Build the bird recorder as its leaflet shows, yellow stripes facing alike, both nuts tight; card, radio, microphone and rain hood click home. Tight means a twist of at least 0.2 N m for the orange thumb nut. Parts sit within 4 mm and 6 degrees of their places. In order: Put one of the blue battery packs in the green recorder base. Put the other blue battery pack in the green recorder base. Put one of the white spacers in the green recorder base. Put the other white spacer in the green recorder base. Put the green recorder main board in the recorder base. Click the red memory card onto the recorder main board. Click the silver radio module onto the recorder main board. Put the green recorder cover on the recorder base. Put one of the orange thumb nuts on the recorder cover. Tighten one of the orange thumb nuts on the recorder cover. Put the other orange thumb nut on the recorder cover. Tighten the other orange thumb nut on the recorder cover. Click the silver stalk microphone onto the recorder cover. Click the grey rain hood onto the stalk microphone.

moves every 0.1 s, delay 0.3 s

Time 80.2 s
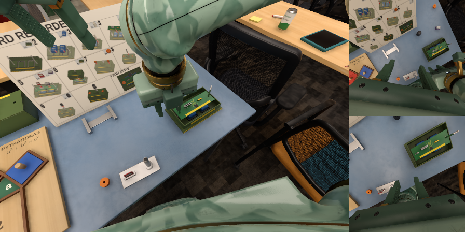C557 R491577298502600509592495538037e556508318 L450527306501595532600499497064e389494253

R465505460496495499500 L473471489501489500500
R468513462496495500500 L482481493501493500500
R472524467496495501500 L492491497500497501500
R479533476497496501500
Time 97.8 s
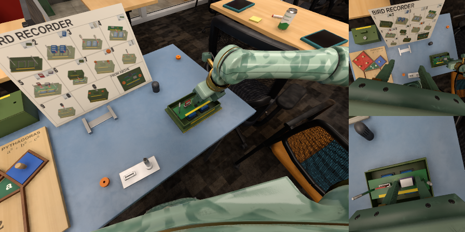C557 R525606338480594528581500558044e606546307 L434511300493594534598500519064e386487238

R500459500500504500500 L449498513500479500500
R500453500499506500500 L447499513500478500500
R501449500499507500500 L447499513500479501466
R501448499500508499500 L448499513500479501500
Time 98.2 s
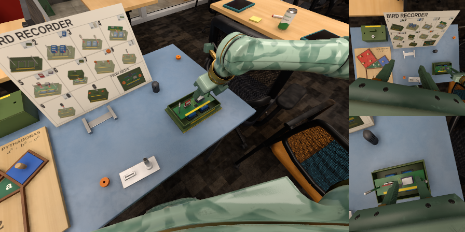C557 R525592338480593530583500556044e607540308 L414510305485594531589499545064e384489236

R502448499500508499500 L449500513500478500500
R503448499499508500500 L448501513500478500500
R505447498499508500500 L448503513500478501500
R508447496500508499500 L448507513500478501500
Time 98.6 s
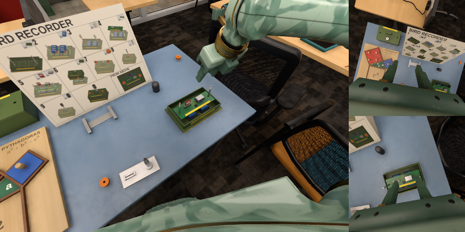C557 R526573338483594531588500547044e605527308 L394510310478594525573499568030e383491237

R511448494500508499500 L450512512500478501500
R515450492500508500500 L452518511500479501500
R521455489500507500500 L455524511500479501500
R529461484499507500500 L460531510501478501500
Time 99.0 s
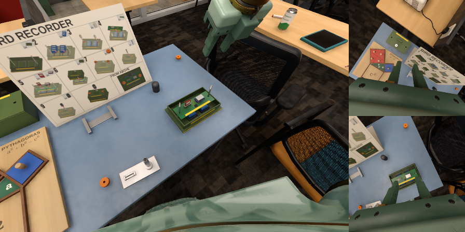C557 R529547337488594533594500535044e605513305 L369513316471595514543500590030e384493244

R536471481499508499500 L466537508501478501500e500516517
R541483478499508499500 L473542506500479501500e500517515
R545492476499508500500 L479546505500479501500e500517514
R547498475499508500500 L484548503501479500500
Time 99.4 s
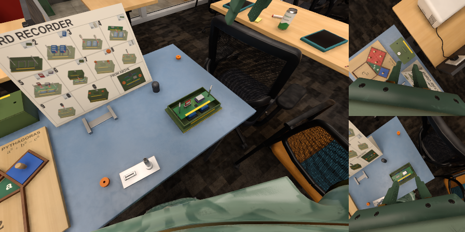C557 R539531331491594534597500526044e612505296 L353525320469595505516500599030e385500253

R544501476499508499500 L489551502501479500500
R535503481499506499500e521513473 L494552501501479500500
R524503487499504499500e514505477 L497553500501479500500e496527509
R511502494 L499553499500479500500e498527509
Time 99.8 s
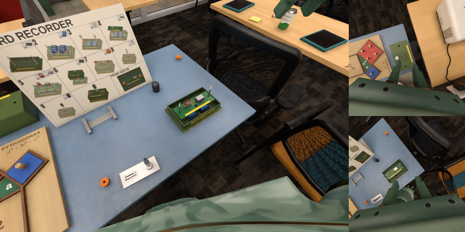C557 R558529321494594534599501515044e624511283 L344545321469595495484500599030e384508258

L500548498500481500500
L501540499501484500500
R501499500 L501525499501489500500
L501511498
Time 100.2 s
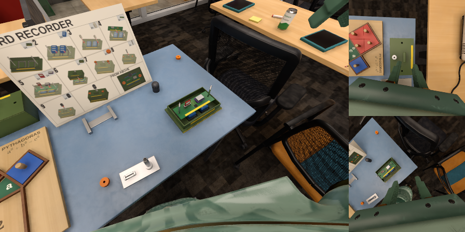C557 R567529317496594534599500510044e628512277 L343568321473595485453500588030e384519263

L500502500500499500500
hold
hold
hold
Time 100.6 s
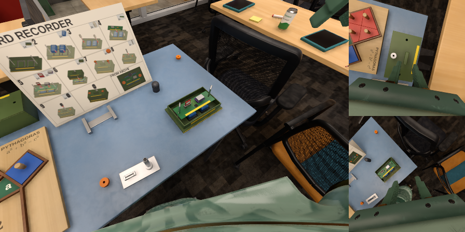C557 R567529317497594534599500510044e628512277 L343577321475595482442500581030e384522264

hold
hold
R500499499
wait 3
R500500499 L497512497
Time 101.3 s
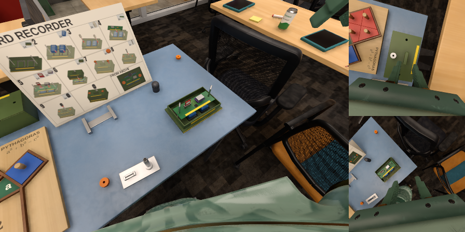C557 R567529317497594534600500510044e628512277 L343577321475595482442500581030e384522264

L494524495
L493529494
L494527494
L496522496
L498517498
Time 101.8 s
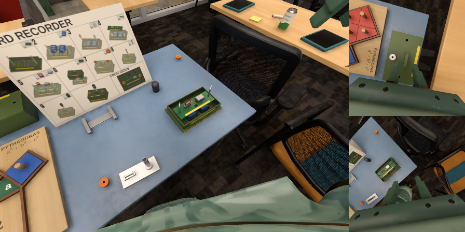C557 R567529317497594534599500510044e628512277 L341584320475595482442500581030e383526263

L500515499
L500514499
L500508500
L500502500
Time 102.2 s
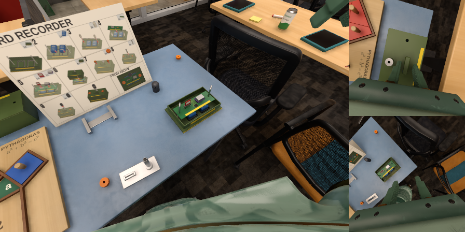C557 R567529317497594534600500510044e628512277 L339594319475595482442500581030e382531263

hold
hold
L500499500500500500470
hold
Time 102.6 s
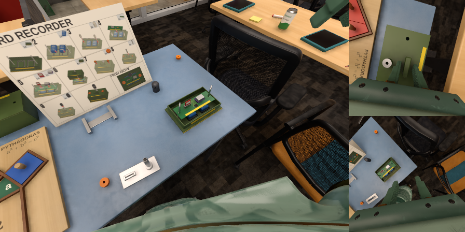C557 R567529317497594534600500510044e628512277 L339597319475595482442500581030e382532263

hold
hold
L500497499
L500485499e501489498
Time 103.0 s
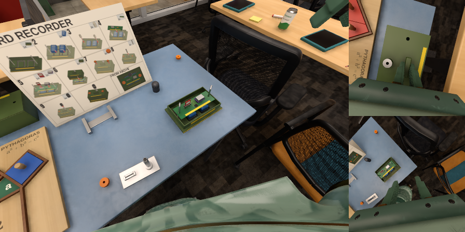C557 R567529317497594534599500510044e628512277 L339597319475595482442500581014e382532263

L500469499500502500500
L501455500500507500500
L501447500500513500500
L500443501500517500500
L499440501500519500500
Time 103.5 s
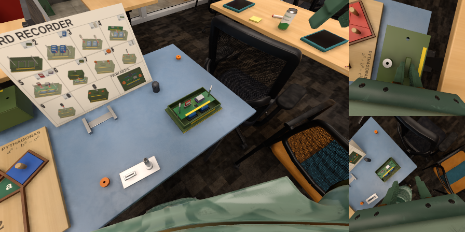C557 R567530317497594534599500510044e628512277 L339586319474595483446500584014e381526262

L500440501500519500500e501476493
L500439501500519500500e505476496
L500440501500519500500e508477500
L501442501500519500500e511477501
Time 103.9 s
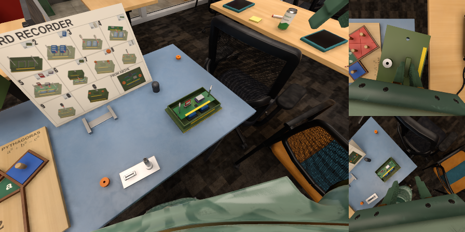C557 R567530317497594534600500510044e628512277 L339561319470595491471500596014e380516257

L505442502500519500500
L509444502500519501500
L517451504500518501500
L526459506500517500500
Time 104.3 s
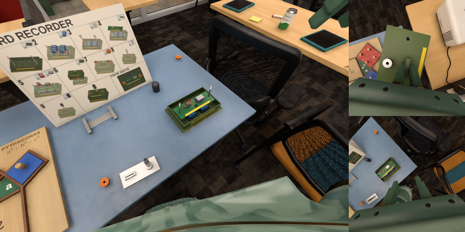C557 R567530317497594534600500510044e628512277 L340535320470595501501500600014e385505257

L537469508500517500500
L546479509500518500500
L552488509500519500500e498490489
L557494511500519499500e501491491
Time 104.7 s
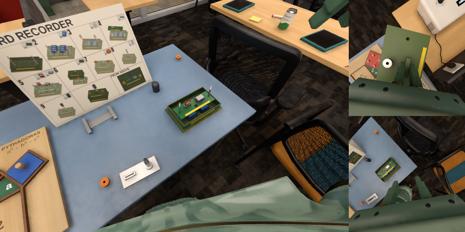C557 R567530317497594534600500510044e628512277 L353516323470595510531500595014e390498258

L560498511500519499500
L559500511499519500500
L560500511500519500500
L560500511500519499500
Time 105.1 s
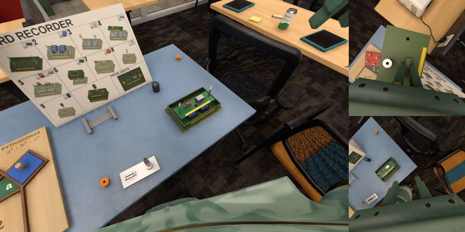C557 R567529317497594534600500510044e628512277 L375513328474595517554500584014e390494254

L560500510500519499500
L561501511500519499500
L561500511500520499500
L560500510500520499500e520496517
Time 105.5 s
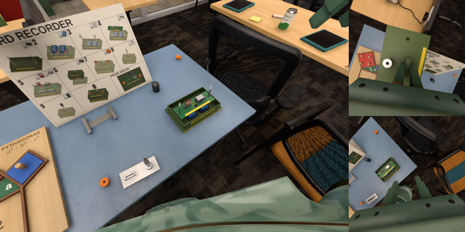C557 R567529317497594534600500510044e628512277 L401513333479595524576500565014e394493258

L559500510500519500500e523496517
L560499510500519500500e526498519
L560499510500519500500e528500520
L559500510500519499500e530501520
